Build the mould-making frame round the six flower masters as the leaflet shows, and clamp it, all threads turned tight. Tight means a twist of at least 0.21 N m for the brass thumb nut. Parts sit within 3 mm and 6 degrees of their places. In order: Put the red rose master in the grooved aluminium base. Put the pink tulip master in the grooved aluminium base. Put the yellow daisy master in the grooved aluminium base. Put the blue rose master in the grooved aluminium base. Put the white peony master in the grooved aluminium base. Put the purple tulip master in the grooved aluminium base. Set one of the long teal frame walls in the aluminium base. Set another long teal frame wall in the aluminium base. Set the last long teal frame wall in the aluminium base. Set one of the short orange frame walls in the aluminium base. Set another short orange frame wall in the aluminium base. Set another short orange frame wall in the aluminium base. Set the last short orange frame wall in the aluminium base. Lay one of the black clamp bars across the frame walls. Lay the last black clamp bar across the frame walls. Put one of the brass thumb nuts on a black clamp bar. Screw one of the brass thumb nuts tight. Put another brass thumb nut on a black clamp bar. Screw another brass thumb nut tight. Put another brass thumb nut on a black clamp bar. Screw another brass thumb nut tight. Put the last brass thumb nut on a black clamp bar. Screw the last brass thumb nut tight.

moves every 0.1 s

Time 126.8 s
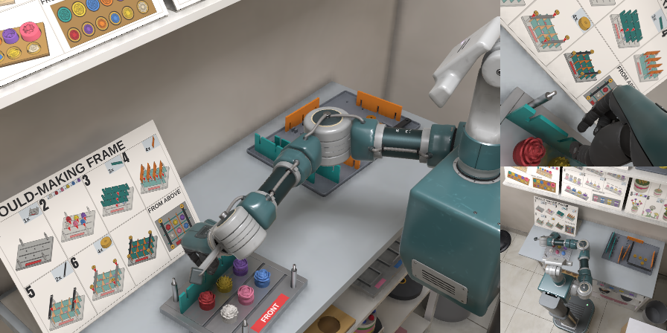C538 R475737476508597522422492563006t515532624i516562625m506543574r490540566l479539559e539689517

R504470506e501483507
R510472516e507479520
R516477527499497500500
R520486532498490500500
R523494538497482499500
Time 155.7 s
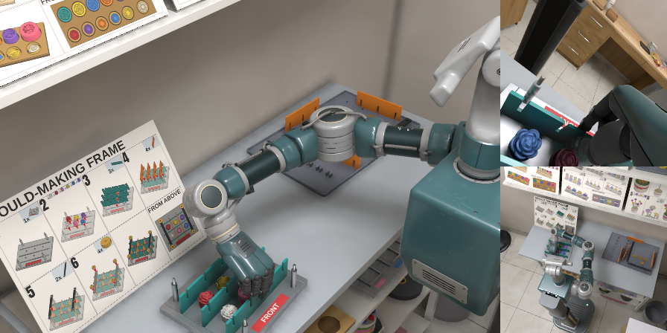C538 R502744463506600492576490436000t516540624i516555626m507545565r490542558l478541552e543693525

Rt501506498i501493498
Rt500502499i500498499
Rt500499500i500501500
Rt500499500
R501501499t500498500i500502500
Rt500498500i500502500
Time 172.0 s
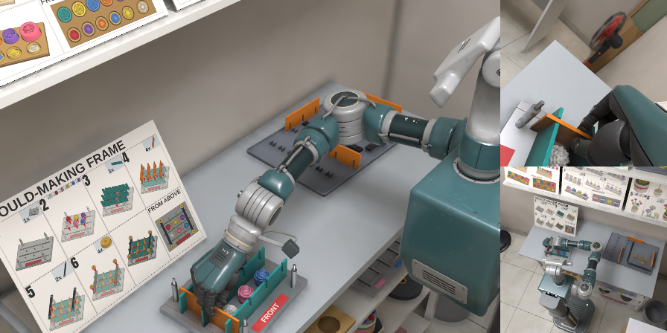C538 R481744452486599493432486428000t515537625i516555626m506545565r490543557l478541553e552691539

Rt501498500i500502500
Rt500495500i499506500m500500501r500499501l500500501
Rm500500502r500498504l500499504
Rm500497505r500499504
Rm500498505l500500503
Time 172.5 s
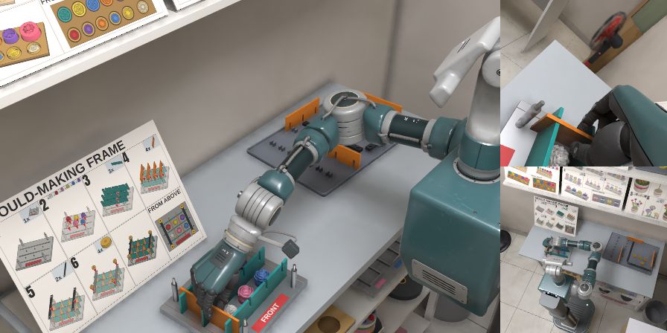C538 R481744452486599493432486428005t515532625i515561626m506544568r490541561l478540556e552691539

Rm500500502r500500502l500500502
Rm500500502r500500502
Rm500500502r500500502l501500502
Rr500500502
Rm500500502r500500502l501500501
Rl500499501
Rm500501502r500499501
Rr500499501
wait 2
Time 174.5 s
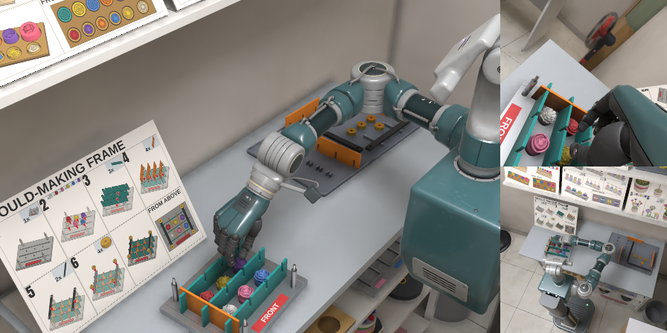C538 R494729475487599493431486429007t515531625i515563626m506544574r490540566l478539560e569682558

R531502553e549503529
R530500553500500498500e552503526
R530502552500500498500e553504522
R530501552501500498500e553502518
R530501552501500498500
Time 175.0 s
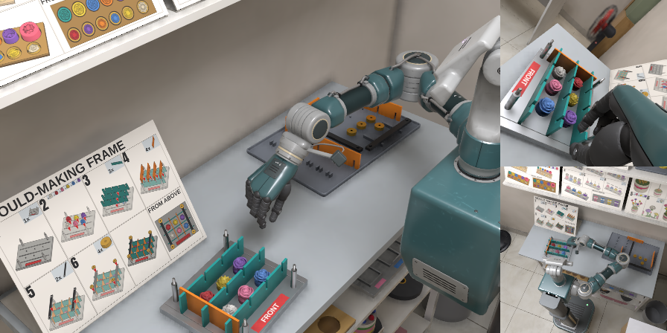C538 R510730503489599494431488429007t515531625i515563626m506544574r490540566l478539560e597684571

R530500553
R530500553500500498500
R530501553e548501503
R529501552501500498500
R529501552501501498500
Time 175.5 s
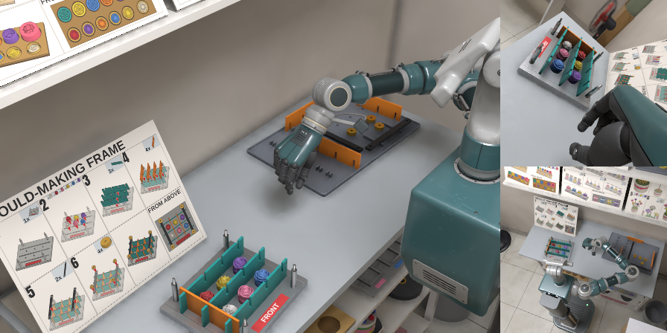C538 R526730531491599494431490429007t515531625i515563626m506544574r490540566l478539560e623685574

R530501553
R530501553501500498500
R530500553501500498500e528497495
R530500552500500498500e523496495
R530500552500500498500e521497495
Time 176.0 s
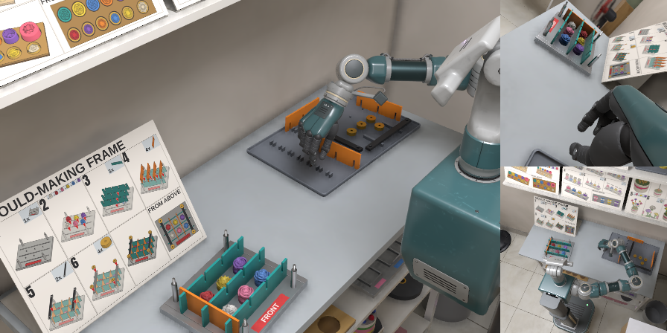C538 R541730559493600495430491429007t515531625i515563626m506544574r490540566l478539560e639685571

R530502551501500498500e515499496
R528503549501500498500
R526504545501501498500
R523511539
R519516533501500499500
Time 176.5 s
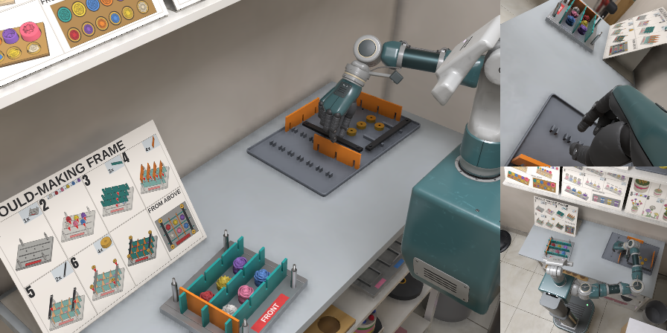C538 R556733583495600496429493430007t515531625i515563626m506544574r490540566l478539560e645686570

R512519520
R505519508
R501512500
hold
hold
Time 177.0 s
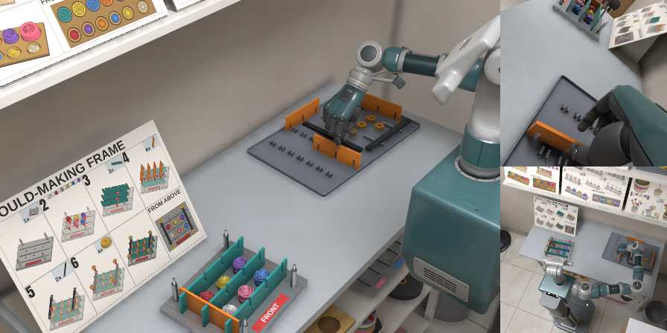C538 R559740589496600496429494429007t515531625i515563626m506544574r490540566l478539560e644688570

R500499499
R499501499
R499507499
R500514499499500500500
R500517499
R500515499
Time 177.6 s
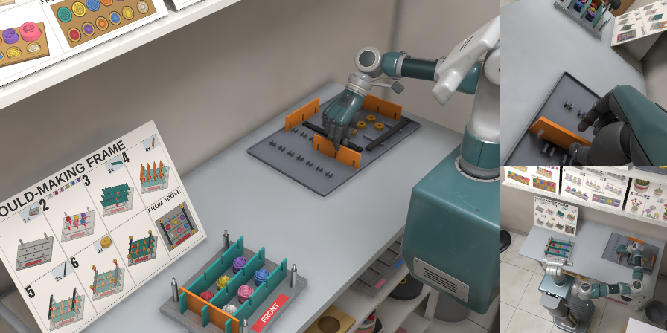C538 R559745589496600495429494430007t515531625i515563626m506544574r490540566l478539560e643690570

R500509498e499501500
Re500498500
hold
Rt500504500i500496500
Rt500506500i500494500
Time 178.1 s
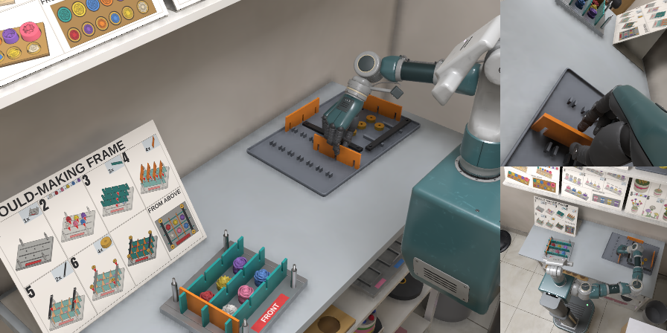C538 R559747589496600495429494430006t515532625i515562626m506544574r490540566l478539560e643689570

Rt500506500i501493500
Rt500506500i501493500
Rt500506499i501493499
Rt500503499
Rt501505498i501493498m500500499r500500499l501500499
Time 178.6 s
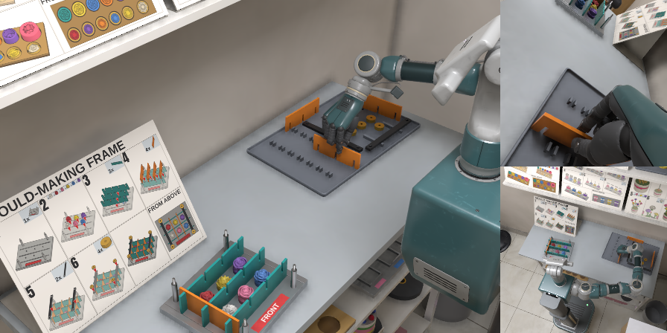C538 R559747589496600495429494430000t515538625i516554626m506544574r490540566l478539560e643689570

Rt501509497i501491497m500500497r500500497l501500497
Ri501492497
Rt501509497i502491497m500500497r500500497l501500497
Ri501492497m500500497r500500497
R500495499m500500497l500500498
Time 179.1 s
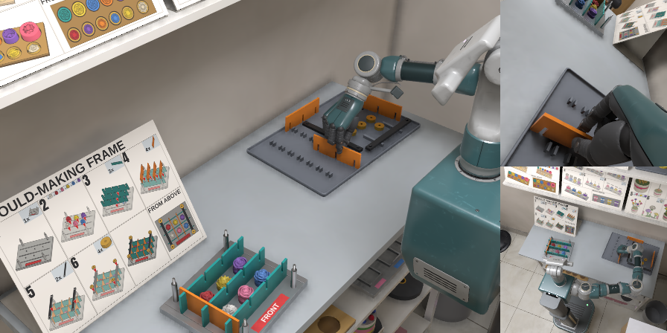C538 R559747589496600495429494430000t515538624i516554626m506544570r490540562l479539556e643689570

R500490499m500500497r500500497l500500498
R500486499
R500485498t501508498m500500497r500501498l500501498
R500490498
hold
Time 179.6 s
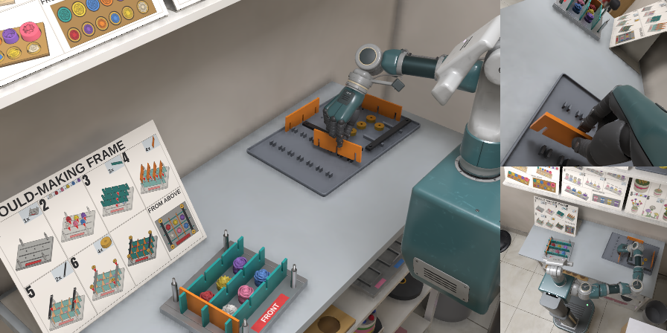C538 R559742589496600495429494429000t515538625i516554626m507544566r490540558l479540553e644688570

R500499499m500501499r500501499l500501499
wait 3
R500499498
hold
R500499498
hold
hold
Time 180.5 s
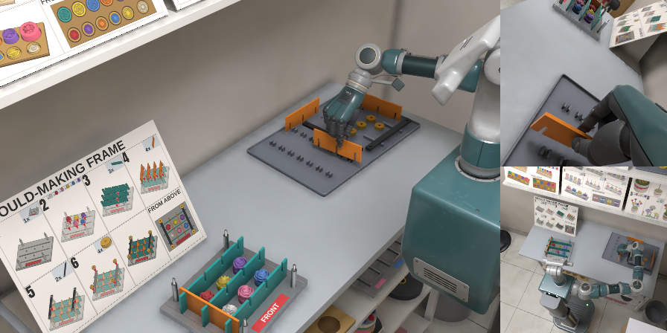C538 R559742589496600495429494430000t515538625i516554626m506545565r490541558l478541552e644688570

R500489499
R500480499
R500474498
R499473497
R496471493
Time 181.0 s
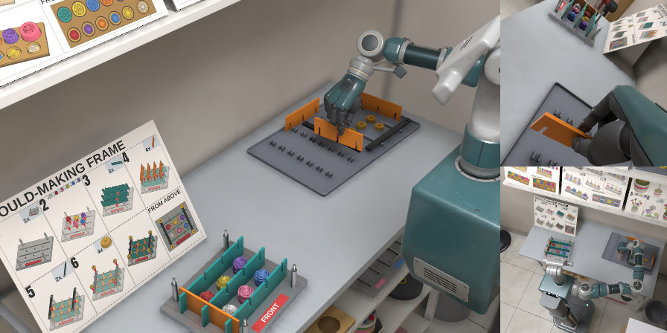C538 R558731589496600495429494430000t515538625i516554626m506545565r490541558l478541552e644686570

R492472485
R486476473e499491501
R481482463
R475488453
R471493447500499501500
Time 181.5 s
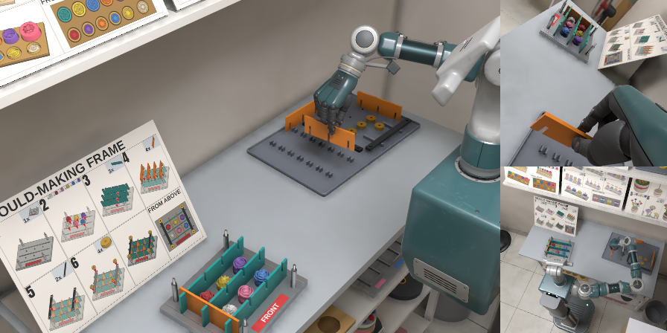C538 R549722572496600495430494429000t515538625i516554626m506545565r490541558l478541552e643683571

R470495443
R470495442500499502500e483499504
R470496442e476496505
R469496442500499501500
R469496442500499501500
